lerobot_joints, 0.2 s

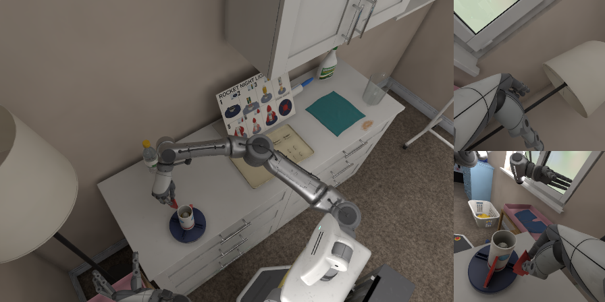R joints 103 22 -75 53 140 -81 -53, 646 109 148, -20 -1 -98, -31 95 5, 0, tips 17 41 134, 18 56 136, 7 48 67, -11 47 60. L joints 14 126 -33 143 -15 -65 -135, 545 407 320, 94 -34 5, -34 -94 -3, 104, tips 9 10 133, 25 -112 135, 7 -113 135, -11 -113 131. Torso joints 557. Base. Camera 139 393 1333, 35 -43 -83, -76 -65 2
{"right_j1.pos": 102.6, "right_j2.pos": 21.8, "right_j3.pos": -75.3, "right_j4.pos": 53.2, "right_j5.pos": 140.2, "right_j6.pos": -80.8, "right_j7.pos": -52.7, "right_grip.pos": 0, "right_thumb_x.pos": 16.9, "right_thumb_y.pos": 40.7, "right_thumb_z.pos": 134.0, "right_index_x.pos": 17.9, "right_index_y.pos": 56.0, "right_index_z.pos": 135.6, "right_middle_x.pos": 7.1, "right_middle_y.pos": 48.4, "right_middle_z.pos": 67.5, "right_ring_x.pos": -10.9, "right_ring_y.pos": 46.8, "right_ring_z.pos": 60.4, "left_j1.pos": 13.6, "left_j2.pos": 126.4, "left_j3.pos": -33.3, "left_j4.pos": 143.0, "left_j5.pos": -14.5, "left_j6.pos": -65.3, "left_j7.pos": -135.1, "left_grip.pos": 100, "left_thumb_x.pos": 8.8, "left_thumb_y.pos": 9.9, "left_thumb_z.pos": 133.1, "left_index_x.pos": 24.9, "left_index_y.pos": -112.5, "left_index_z.pos": 134.8, "left_middle_x.pos": 6.5, "left_middle_y.pos": -112.5, "left_middle_z.pos": 135.3, "left_ring_x.pos": -11.4, "left_ring_y.pos": -113.2, "left_ring_z.pos": 131.3, "t1.pos": 557.3, "forward.pos": 0.0, "left.pos": 0.0, "turn_left.pos": 0.0}

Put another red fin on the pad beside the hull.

{"right_j1.pos": 102.1, "right_j2.pos": 16.0, "right_j3.pos": -74.1, "right_j4.pos": 46.5, "right_j5.pos": 140.6, "right_j6.pos": -86.0, "right_j7.pos": -55.0, "right_grip.pos": 0, "right_thumb_x.pos": 20.7, "right_thumb_y.pos": 73.9, "right_thumb_z.pos": 117.6, "right_index_x.pos": 24.7, "right_index_y.pos": 22.7, "right_index_z.pos": 116.3, "right_middle_x.pos": 7.1, "right_middle_y.pos": 48.4, "right_middle_z.pos": 67.8, "right_ring_x.pos": -10.9, "right_ring_y.pos": 46.8, "right_ring_z.pos": 60.5, "left_j1.pos": 13.7, "left_j2.pos": 126.5, "left_j3.pos": -33.2, "left_j4.pos": 143.0, "left_j5.pos": -14.4, "left_j6.pos": -65.2, "left_j7.pos": -135.1, "left_grip.pos": 100, "left_thumb_x.pos": 8.8, "left_thumb_y.pos": 9.9, "left_thumb_z.pos": 133.1, "left_index_x.pos": 24.9, "left_index_y.pos": -112.5, "left_index_z.pos": 134.8, "left_middle_x.pos": 6.5, "left_middle_y.pos": -112.5, "left_middle_z.pos": 135.3, "left_ring_x.pos": -11.4, "left_ring_y.pos": -113.2, "left_ring_z.pos": 131.3, "t1.pos": 556.3, "forward.pos": 0.0, "left.pos": 0.1, "turn_left.pos": 0.0}
